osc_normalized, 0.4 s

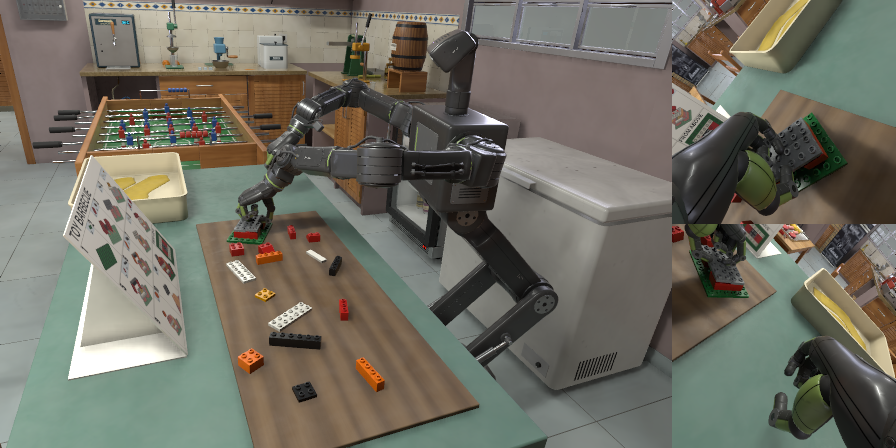R 487 -226 87, 0 0 -100, 94 34 0, 13, tips 17 27 107, 17 67 108, 6 43 74, -10 40 67, -22 39 60. L 581 42 39, 0 -1 -100, -96 29 -1, 8, tips 18 -31 106, 18 -63 107, 6 -45 63, -10 -43 56, -22 -42 51. Base. Camera 606 1221 581, -19 -89 -42, -98 19 4

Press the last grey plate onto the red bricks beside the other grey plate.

[0.002, 0.000, -0.001, 0.000, 0.000, 0.000, 0.74, 0.000, 0.000, 0.000, 0.000, 0.000, 0.000, 0.000, 0.000, 0.000, 0.000, 0.000, 0.000, 0.000, 0.000, 0.000, 0.001, 0.001, 0.038, 0.000, 0.000, 0.000, 0.74, -0.005, 0.089, 0.034, -0.010, -0.083, 0.027, 0.000, 0.000, 0.000, 0.000, 0.000, 0.000, 0.000, 0.000, 0.000, 0.000, 0.000, 0.000]
